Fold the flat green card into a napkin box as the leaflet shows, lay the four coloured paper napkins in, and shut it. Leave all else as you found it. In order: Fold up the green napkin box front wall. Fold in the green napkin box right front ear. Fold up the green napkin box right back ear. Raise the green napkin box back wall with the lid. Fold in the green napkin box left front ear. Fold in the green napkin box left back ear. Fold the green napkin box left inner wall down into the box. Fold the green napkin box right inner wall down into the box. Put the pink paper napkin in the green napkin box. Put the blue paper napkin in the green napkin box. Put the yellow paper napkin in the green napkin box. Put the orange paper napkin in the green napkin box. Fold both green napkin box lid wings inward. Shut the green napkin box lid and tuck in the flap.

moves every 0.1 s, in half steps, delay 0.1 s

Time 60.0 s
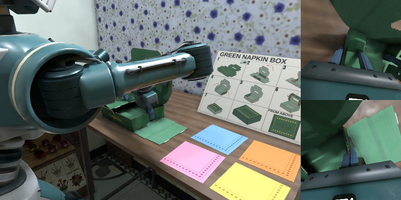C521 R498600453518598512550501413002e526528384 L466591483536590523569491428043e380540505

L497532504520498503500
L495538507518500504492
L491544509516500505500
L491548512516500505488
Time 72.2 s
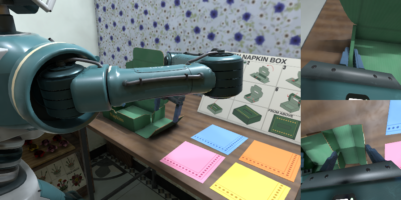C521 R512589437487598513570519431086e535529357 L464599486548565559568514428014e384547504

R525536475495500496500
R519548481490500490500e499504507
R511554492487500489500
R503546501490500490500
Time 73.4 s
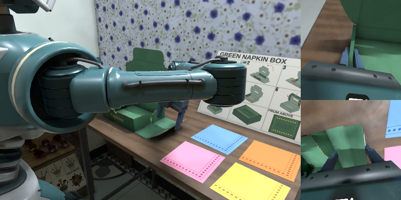C521 R514595435483597517569524431081e535532354 L464599486548565559568514428014e384547504

R489492513500498500500
R490502515491498491479
R492508511486500487500
R493508508486500487480
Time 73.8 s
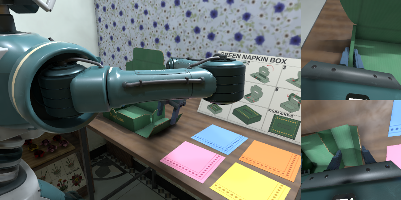C521 R512593437486598515570521431054e535531355 L464599486548565559568514428014e384547504

R497508504486500487500e494482535
R501508502486500487478
R504508500487500489500
R505506497490500490470
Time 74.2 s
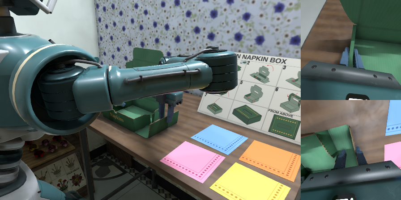C521 R512594437495600505571507430025e534528362 L464599486548565559568514428014e384548504

R507506496493500492500
R505506497495500496500
R503506501
hold
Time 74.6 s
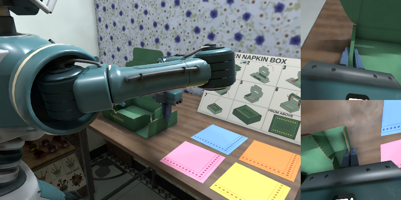C521 R513594436500600501571500430002e533527365 L464599486548565559568514428014e384547504

hold
R498486505
R494466510
R488454516
R482454521
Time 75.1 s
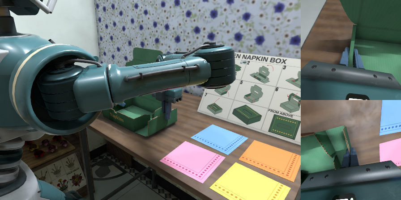C521 R513591436501600500571500430002e533526365 L464599486548565559568514428014e384547504

R476460527
R471464534
R466472539
R463482541
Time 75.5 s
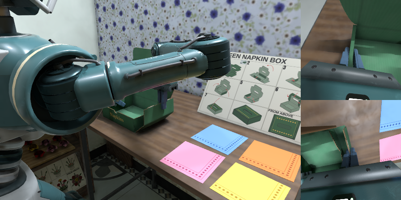C521 R508581441501600499571499430002e531522370 L464599486548565559568514428014e384547504

R466492539e486490537
R471500534501500502512
R483504523
hold
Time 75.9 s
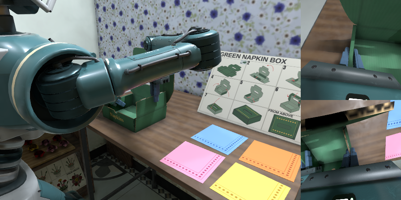C521 R501578447501600499571499430002e528519378 L464599486548565559568514428014e384547504

hold
hold
R504498500
R507490496
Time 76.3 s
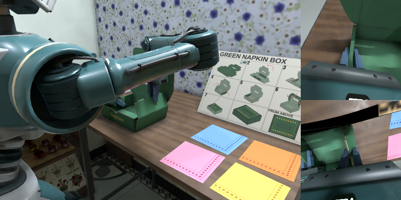C521 R501578448501600500571499430014e528519379 L464599486548565559568514428014e384547504

R515478485
R523468471
R540472456
R554484444
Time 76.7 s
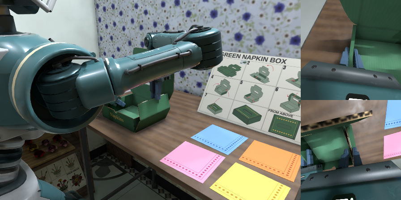C521 R504574445501600500571500430014e529518375 L464599486548565559568514428014e384547504

R562496439
R562506439e515504426
R551526452
R536544467
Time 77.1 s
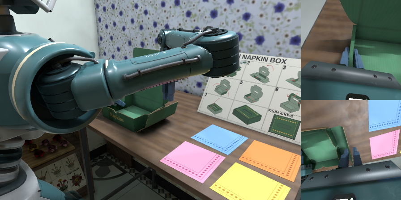C521 R516572432500600500571500430014e533518359 L464599486548565559568514428014e384547504

R520554482
R505550497500500500512
R491534514503500496500
R482514530508500493522
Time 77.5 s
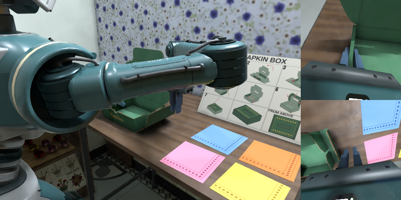C521 R521581427500600500571500430018e534523354 L464599486548565559568514428014e384547504

R477500537512500489500
R476490540514500488519
R476484540514500488500e495484523
R474484539515500490517e495484521
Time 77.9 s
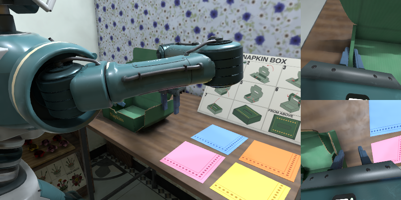C521 R517583433507600507571500430044e534523358 L464599486548565559568514428014e384547504

R473486538518500490500e494486522
R470490537518500490508e495492521
R465502537517500493500e496500522
R464516538517502498500
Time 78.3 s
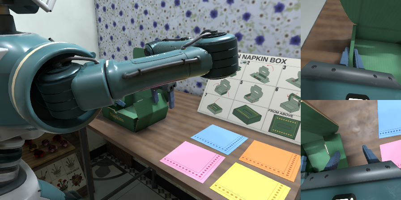C521 R510579442516597520571503430070e533520363 L464599486548565559568514428014e384547504

R467532536517502502500
R471540531518500504492
R473540526514500501500
R477534521507500496482
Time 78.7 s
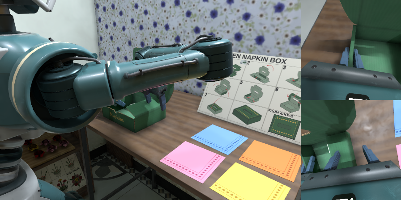C521 R503584449516593532570512430069e532523367 L464599486548565559568514428014e384547504

R484528516501500488500
R491526509498500480489
R496524505498500479500
R500524500498500480493
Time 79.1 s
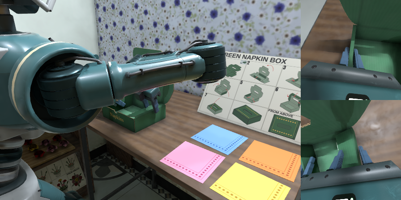C521 R499589452524590536571509430043e531526374 L464599486548565559568514428014e384547504

R504524498498500480500e487498530
R502526499498500483493
R505524497500500484500
R505526497501498486490
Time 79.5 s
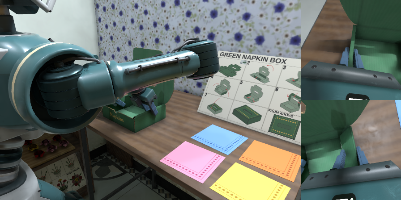C521 R500593451538586535571497429033e528525380 L464599486548565559568514428014e384547504

R506522494500498487490
R503520496500498487490
R503520496498500488500
R503520496498500488490
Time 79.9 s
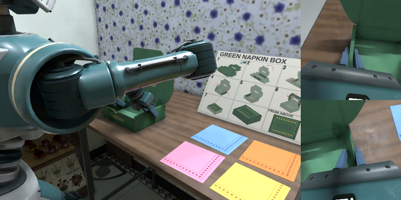C521 R501595450547580537571491430024e527526382 L464599486548565559568514428014e384547504

R503520496498500492490
R503520496497500495490
R503520496496500497490
R501518497495502498490
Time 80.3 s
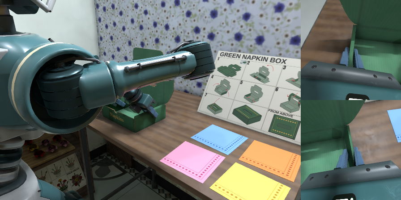C521 R501595450551576539571488430020e527527384 L464599486548565559568514428014e384547504

R501518497495502498490
hold
hold
hold
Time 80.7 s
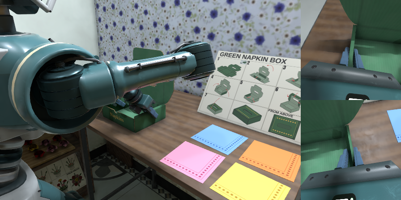C521 R502596450552576539571488430018e527527383 L464599486548565559568514428014e384547504

hold
hold
hold
hold
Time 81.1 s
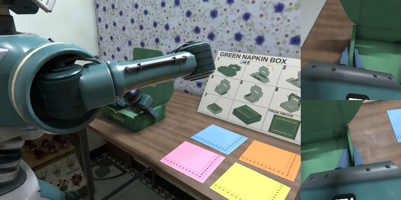C521 R502596449552576539571488430017e527527383 L464599486548565559568514428014e384547504

hold
hold
hold
R499516498502500492505
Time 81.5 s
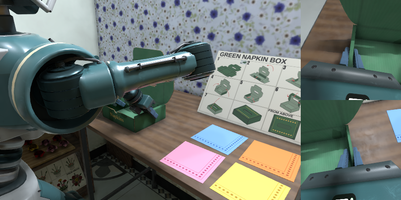C521 R502596449552576539571488430016e527527383 L464599486548565559568514428014e384547504

R500518496510498485500
R502520499513498482500
R503522501509498484500e489516522
R501524502505500488505e491512521
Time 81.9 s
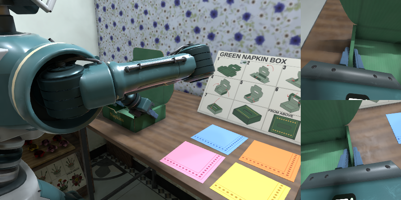C521 R502596449557568546571488430016e527529384 L464599486548565559568514428014e384547504

R501524502502500492500
hold
hold
hold
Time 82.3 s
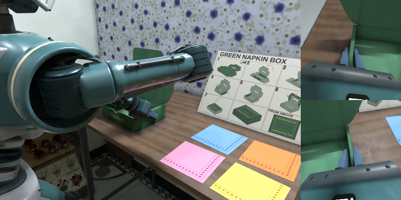C521 R502597450559564549571488431016e526529386 L464599486548565559568514428014e384547504

hold
R503524505501500493507 L500522504508500498514
R504524507498500492500 L502522504
R505524509497500490500
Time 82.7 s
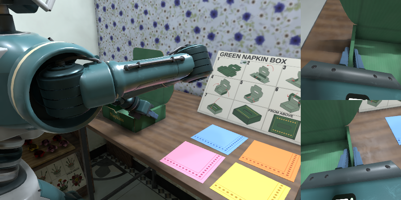C521 R502597450559564549571487431016e526529386 L464599486548565559568514428019e384547504

L503524501508500498500
R501524506500502496500
R499524503502502499500 L503526501506498499500
L503526501507498501500
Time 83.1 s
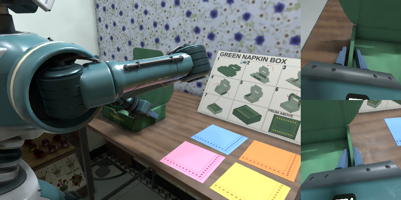C521 R502597449561563548571484431017e525529387 L464599486548564560568516428028e385547504

L504526500509498500500
hold
L504522500505498497503
L500512500495496496500
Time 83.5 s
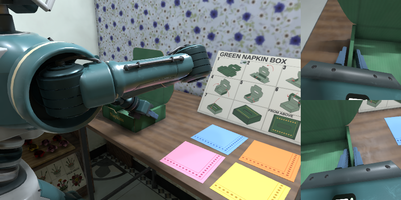C521 R502597449560564548570485430017e526529386 L464599486547564560567518428028e385547504

L498498501485494494503
L494476501478494498500
R499522503 L493452499474496503500
L492442498471502509500e469446510
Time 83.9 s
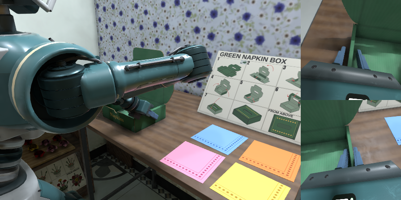C521 R502597449560564548570485430017e526529386 L464599485547570555569510428034e382546505

L487438498472510515500e469442505
L485436501478520519500
L484440509484528518500
L485444510486530517500
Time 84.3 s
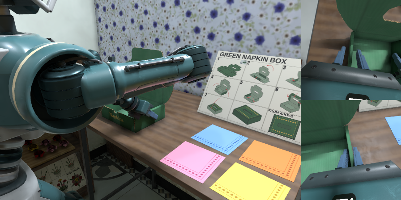C521 R502597450560564548571485431016e525529386 L460584485541584535563501423034e375535506

L483444511487530518500
L482442510487532518500
L482444510487532518500
L482444510487532518500
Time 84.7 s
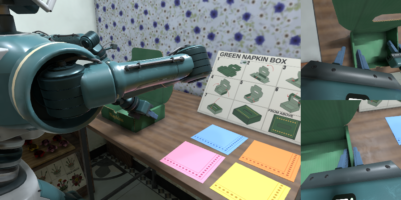C521 R502597450560564548571486431016e526529386 L457571487536592518544500410034e368528505

L484442509489532517503
L490440510490532515500
L498438513491534512500
L508436514494536510500e526470497
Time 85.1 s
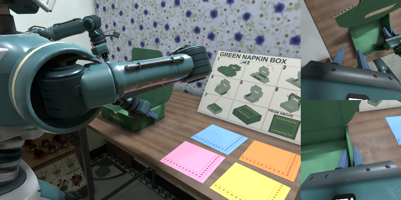C521 R502597450560564548571485431016e525529386 L453558488527596502522496402037e368523505

L514432513497536506500
L521432514497536504500
L526432515498538501500
L528434514500538500500
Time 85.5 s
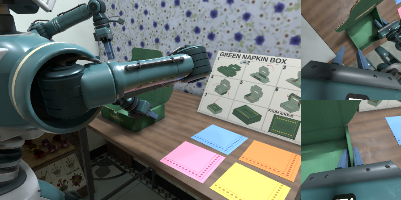C521 R502597450560564548571485431016e525529387 L456543491521597492495493400037e375517504

L530434513499538498500
L532438512499538498500e548462483
L537444510499538498500e547452477
L551460502501536497500e559462475
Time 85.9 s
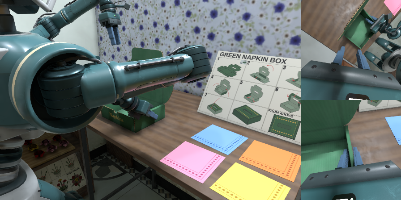C521 R502597450560564548571485431016e525530387 L462529493519597485467492406037e385511502

L567480493500536496500e573478474
L581500486500538496500
L588510482499536494500
L581514481501530493500
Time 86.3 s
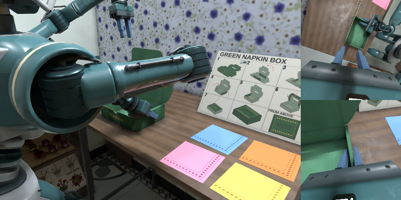C521 R502597450560564548571485431016e525530387 L475523492516597480442492419037e400505496

L563512486502524495500
L535508493501514497500
hold
hold
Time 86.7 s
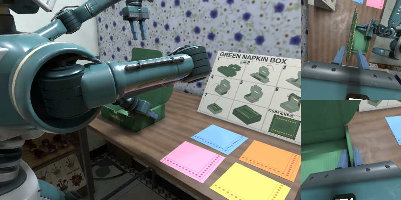C521 R502597450560564548571486431016e525530387 L488524488515596477428495431037e414505489

L502502504
hold
L502506504
L497524504502498499500
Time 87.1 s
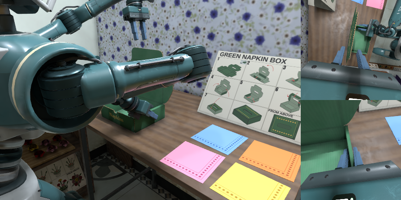C521 R502597450560564548571485431016e525530387 L488525488516596477428495431037e414505489

L494546501501496497500
L491560500501496497500e464530531
L493562499502496499500
L493558499502496499500
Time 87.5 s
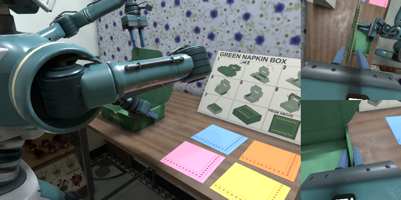C521 R502597450560564548571485431016e525530387 L487534488518596479430497429037e409510494

L494550501
L496530502
L500512500500500500500
L501502502
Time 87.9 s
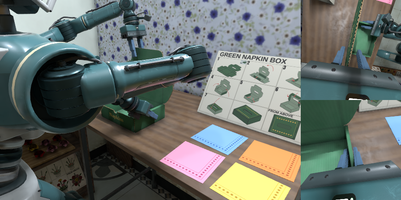C521 R502597450560564548571485431016e525530386 L485543487518596480431498428037e405515497

L502502504500500500463
hold
L501502502
hold
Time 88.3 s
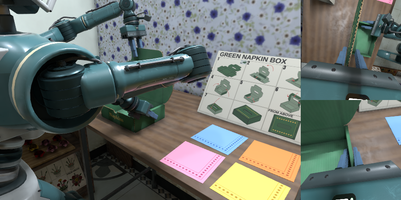C521 R502597450560564548571485431016e525530387 L485543487519596480431498428027e405515497

hold
hold
L501502502501500497500
L500502500507500492500
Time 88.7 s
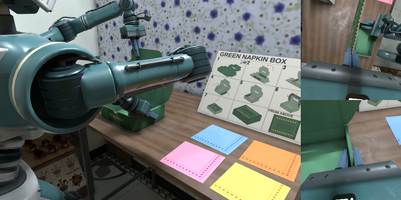C521 R502597450560564548571485431016e525530387 L485543487519596480431499428003e405515498

L497502499515500485500
L495502496523500479500
L495502496525500475500e451496515
L495502496527500474500
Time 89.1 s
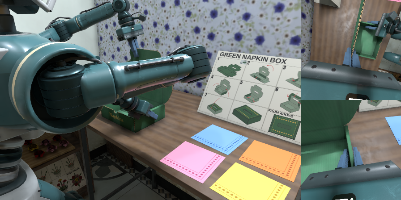C521 R502597450560564548571485431016e525530387 L484543486531595492432516428003e399515500

L495504496527500474500
L495504496529500473500
L495504496529500473500
L495504496529500473500
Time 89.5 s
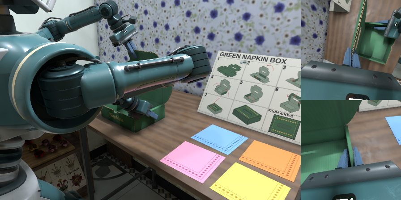C521 R502597450560564548571486431016e525530386 L483543485548587511438543434003e389515502

L496504497529500473500
L496504497529500473500
L497506499527500474500
L497506499527500474500
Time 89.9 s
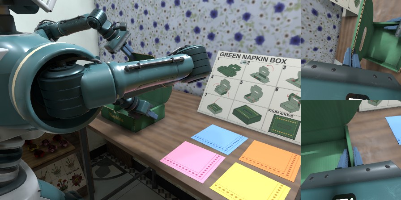C521 R502597450560565548571486431016e525530386 L481544483564572528449567446003e382517504

L500506500527500474500
L501506502529500473500
L501506502527500474500e490516503
L501506502527500474500
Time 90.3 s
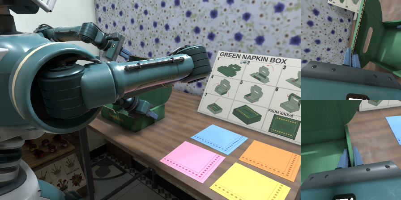C521 R502597450560565548571486431016e525530386 L481545483576551540464585461003e379521505

L501506502527500474500
L501506502527500474500
L502506504529500473500
L502506504529500473500
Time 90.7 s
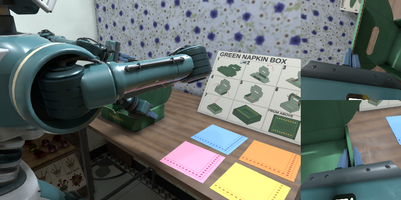C521 R502597450559565548571486431016e526530386 L481546482583526548481596480003e378527505

L502506504527500474500
L501506502527500474500
L502504504527500474500
L502504504527500474500
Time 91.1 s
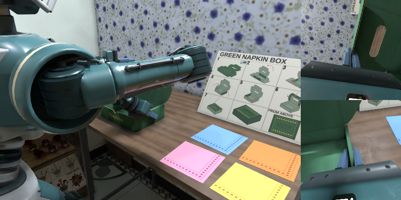C521 R502597450559565548571486431016e525530386 L480547482586499551501600500003e379536506

L502504504527500474500e505530497
L501504502529500473500
L501504502527500474500
L503504501524500478500
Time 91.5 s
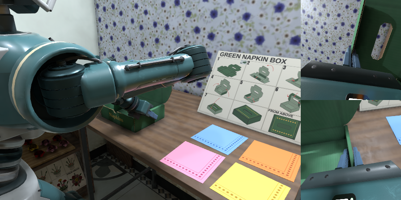C521 R502597450559565548571486431016e525529387 L481548483583473548519596520003e380544505

L503502501518500483500
L501500502510500490500
hold
hold
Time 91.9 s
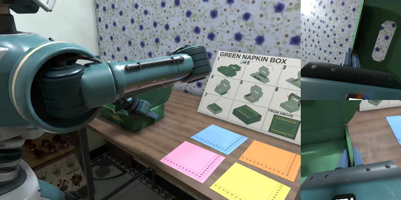C521 R502597450559565548571486431016e525529387 L481549483580460544528591530003e381548504

hold
hold
hold
L502496504
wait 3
R504520500502502492511 L501494502490502507510
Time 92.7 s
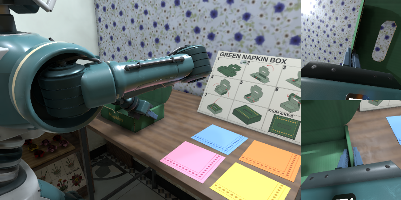C521 R502597450559565548571486431016e525529387 L481549483580461545528591530003e381548504

L501492502480502518518e491474505
R503520501 L500500500475500525500e492468507
R503520501 L501502502473500526508
R503520501501502493500 L503500501471500527500
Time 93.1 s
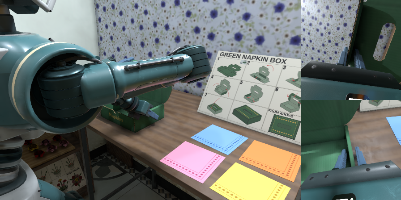C521 R502597450560564548571485431027e525530387 L481547483584475549518597519021e380543505

R501520502500502491500 L502498499473500526500
R501520502501504488500 L500500500484502516500
R501520502501504490500
R501522502
